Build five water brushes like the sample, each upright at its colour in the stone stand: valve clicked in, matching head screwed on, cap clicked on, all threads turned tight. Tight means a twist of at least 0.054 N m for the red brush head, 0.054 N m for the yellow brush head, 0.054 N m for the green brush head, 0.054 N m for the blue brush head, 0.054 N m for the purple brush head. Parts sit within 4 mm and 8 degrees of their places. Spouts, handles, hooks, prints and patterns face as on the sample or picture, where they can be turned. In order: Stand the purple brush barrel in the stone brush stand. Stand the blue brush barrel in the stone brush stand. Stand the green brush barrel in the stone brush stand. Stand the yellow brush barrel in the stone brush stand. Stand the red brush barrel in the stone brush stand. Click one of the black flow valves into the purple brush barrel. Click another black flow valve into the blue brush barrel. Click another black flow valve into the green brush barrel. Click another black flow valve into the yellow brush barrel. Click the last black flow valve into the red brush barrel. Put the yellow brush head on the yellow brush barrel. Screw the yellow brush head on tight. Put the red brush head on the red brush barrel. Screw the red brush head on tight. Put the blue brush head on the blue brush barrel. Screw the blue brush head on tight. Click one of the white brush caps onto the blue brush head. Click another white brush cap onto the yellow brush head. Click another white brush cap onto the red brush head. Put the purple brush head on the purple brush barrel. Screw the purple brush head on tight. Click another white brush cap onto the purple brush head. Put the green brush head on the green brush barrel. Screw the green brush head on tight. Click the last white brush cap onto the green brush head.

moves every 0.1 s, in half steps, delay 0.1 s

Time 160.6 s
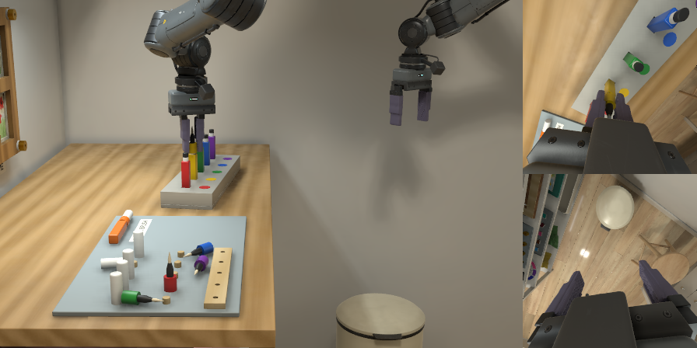C514 R593577683500600500577500564094e662475646 L464584632500600501598500519019e488500560

L500500500500608500500
L498500501500608500500
L500500500500606500500
L500500500500606500500
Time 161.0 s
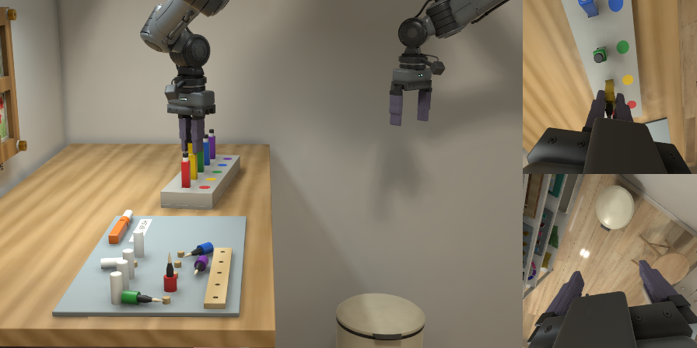C514 R593577683500600500577500564094e662475646 L464584632501600501580500440019e477494560

L500500500500608500500
L500500500500608500500
L500500500500608500500
L500500500500608500500
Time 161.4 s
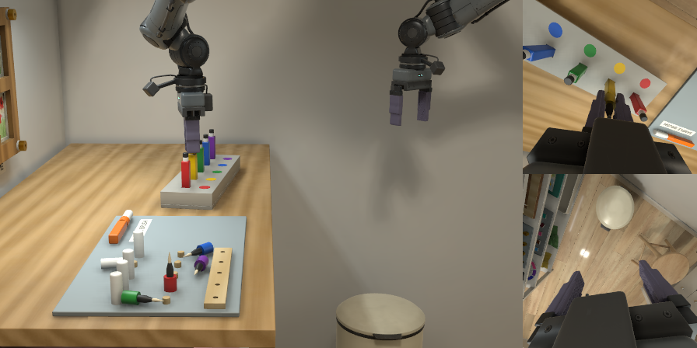C514 R593577683500600500577500564094e662475646 L464584632501600500511500401019e469488561

L499500498500608500500
L499500498500606500500
L499500498500606500500
L499500498498608501500
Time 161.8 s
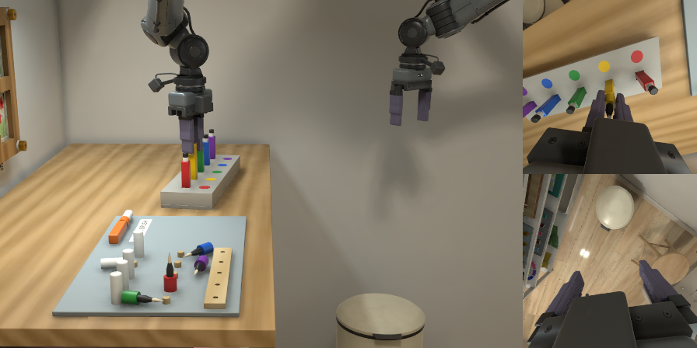C514 R593577683500600500577500564094e662475646 L464584632501600500435501424019e463483563

L499500498498608501500
L499500498500600500510
L499500498500562500500
hold
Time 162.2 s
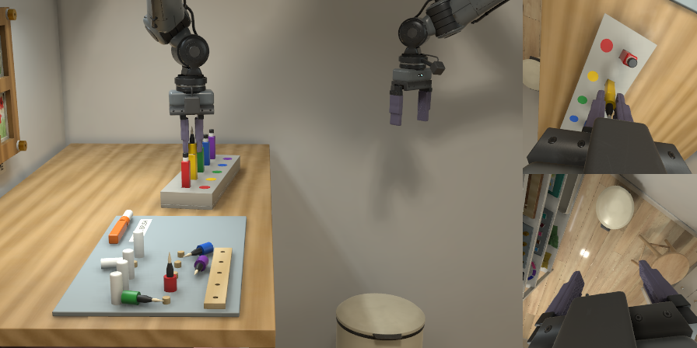C514 R593577683500600500577500564094e662475646 L464584632500600499401500485019e458479566

hold
L501500502500500500500
hold
hold
